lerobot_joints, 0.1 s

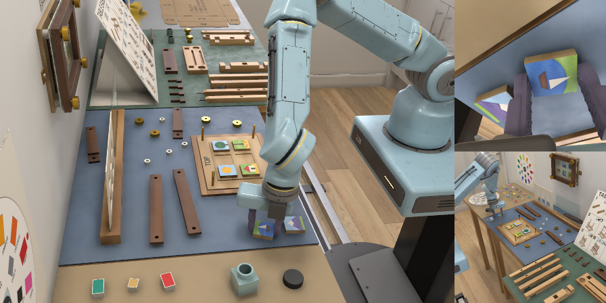R joints 1 57 47 108 -75 52 -3, 487 254 17, 0 0 -100, 94 -33 0, 39. Torso joints 518. Base. Camera 715 882 640, -16 -81 -56, -99 15 6
{"j1.pos": 1.2, "j2.pos": 57.3, "j3.pos": 47.0, "j4.pos": 107.7, "j5.pos": -74.7, "j6.pos": 52.0, "j7.pos": -3.2, "grip.pos": 54, "t1.pos": 517.8, "forward.pos": 0.0, "left.pos": 0.0, "turn_left.pos": 0.0}

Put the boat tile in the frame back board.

{"j1.pos": 2.4, "j2.pos": 55.5, "j3.pos": 48.2, "j4.pos": 108.3, "j5.pos": -73.3, "j6.pos": 53.1, "j7.pos": -4.9, "grip.pos": 47, "t1.pos": 518.0, "forward.pos": 0.0, "left.pos": -0.1, "turn_left.pos": 0.0}
